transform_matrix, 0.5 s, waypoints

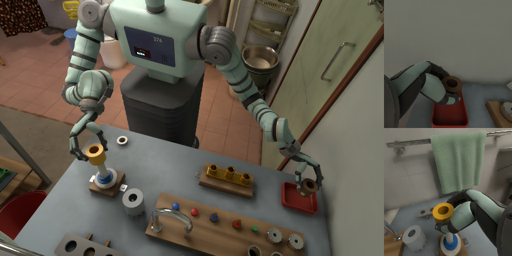R 539 31 180, 41 67 -61, 86 -52 0, 40, tips 12 12 104, 18 64 105, 3 65 105. L 357 648 92, 71 30 -63, 38 -92 0, 40, tips 13 -12 104, 17 -64 105, 3 -64 105. Base. Camera 788 353 689, -65 -15 -75, -32 94 9
right matrix: 0.315 0.856 0.410 0.539 0.527 -0.517 0.675 0.031 0.790 0.004 -0.614 0.180; gripper: 0.040; thumb: 0.012 0.012 0.104; index: 0.018 0.064 0.105; middle: 0.003 0.065 0.105
left matrix: 0.586 0.383 0.714 0.357 0.242 -0.924 0.297 0.648 0.774 -0.001 -0.634 0.092; gripper: 0.040; thumb: 0.013 -0.012 0.104; index: 0.017 -0.064 0.105; middle: 0.003 -0.064 0.105
base: 0.000 0.000 0.000

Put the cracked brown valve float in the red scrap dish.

right matrix: 0.311 0.858 0.409 0.540 0.525 -0.513 0.679 0.031 0.792 0.004 -0.610 0.162; gripper: 0.026; thumb: 0.014 0.028 0.102; index: 0.018 0.055 0.103; middle: 0.004 0.059 0.104
left matrix: 0.585 0.381 0.716 0.356 0.245 -0.924 0.292 0.654 0.773 0.005 -0.634 0.059; gripper: 0.026; thumb: 0.014 -0.027 0.102; index: 0.018 -0.054 0.103; middle: 0.003 -0.058 0.104
